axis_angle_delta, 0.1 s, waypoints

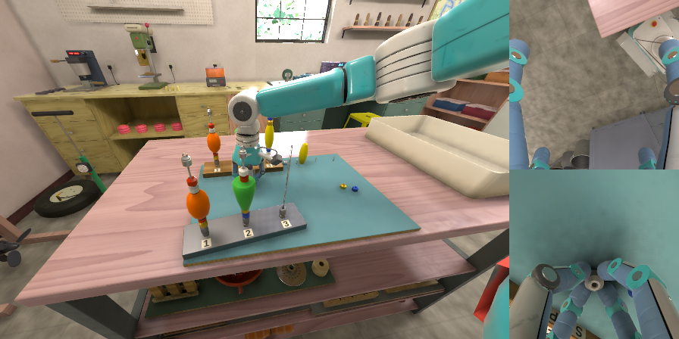R 496 -237 26, -1 0 -100, 39 92 0, 13, tips 0 -13 124, 13 0 124, 0 13 124, -13 0 124. L 476 258 403, 0 0 -100, 0 -100 0, 126, tips 0 73 123, 73 0 123, 0 -73 123, -73 0 123. Base. Head -32 34. Camera 151 -46 341, 70 -43 -57, -52 -85 0

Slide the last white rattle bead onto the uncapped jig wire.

right position: 0.0 0.0 1.5; rotation: 0.01 -0.33 0.94 0.4; gripper: 1.0; thumb: 0.0 0.0 -0.1; index: -0.2 0.0 -0.2; middle: 0.0 -0.2 -0.2; ring: 0.3 0.0 -0.2
left position: 0.0 0.0 0.0; rotation: -0.05 -0.74 -0.67 0.2
base: -0.1 0.0 -0.1
head: 0.9 -0.1
